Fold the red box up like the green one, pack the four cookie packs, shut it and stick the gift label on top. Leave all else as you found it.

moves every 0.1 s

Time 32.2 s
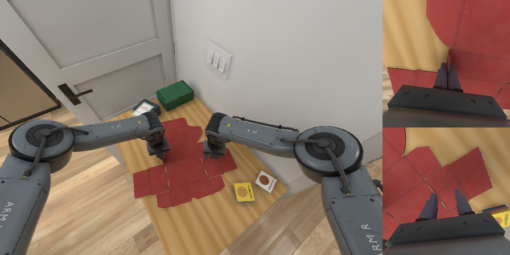C555 R527680332500600500600500500049e570571286 L464686337501600500596499528006e424574290 E504555

R480501483500467500500e497500500 L498501504501505501500e502502500
R479502481499483500500 L499501501500502501500
R486501487499493500500
R495500495 L500498500
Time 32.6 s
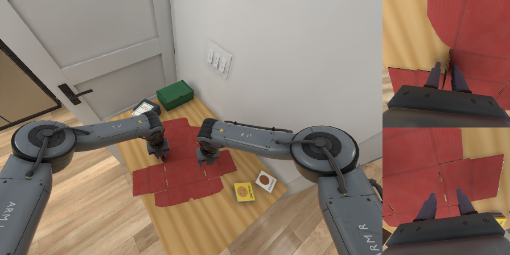C555 R520681326500600500597500525049e568571286 L464686337500600500597500525036e425575290 E504555

L501488500
L501477500
L499469500
L499468497
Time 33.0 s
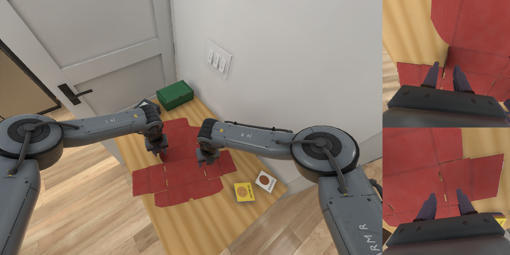C555 R520681326500600499597500524049e568571286 L464675337500600500597500525036e422569290 E504555

L501481481500500499500
R500500500 L502496463500500498500
L502504450500500497500e469496490
L502505446500500497526
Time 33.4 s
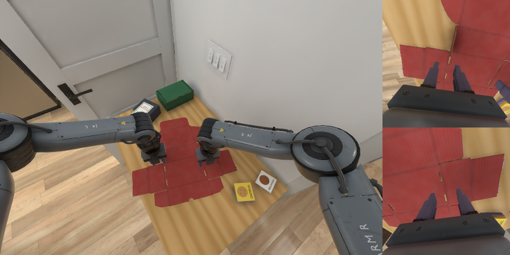C555 R520680326500600499597500524049e568570286 L465673320503600501597497525036e412564286 E504555

L502504445500501497500
L503504445501501496500
L502506446
L502507450e489504495
